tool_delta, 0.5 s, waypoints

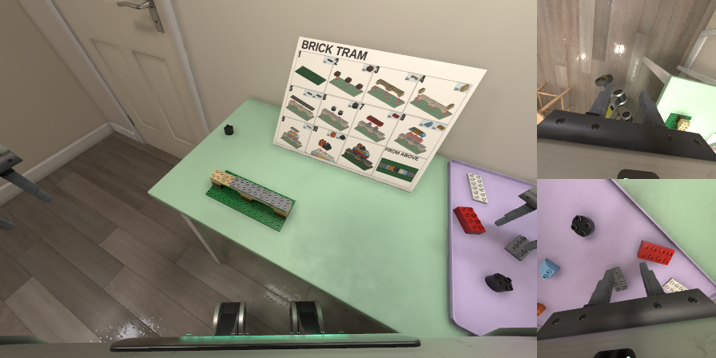R 514 395 163, 0 100 0, -40 0 92, 46. L -402 289 160, 0 100 0, 47 0 88, 46. Base. Head -1 53. Camera 460, 0 80 61, 100 0 0

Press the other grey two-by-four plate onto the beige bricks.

R456471505500500489500 L500500500 B500500500
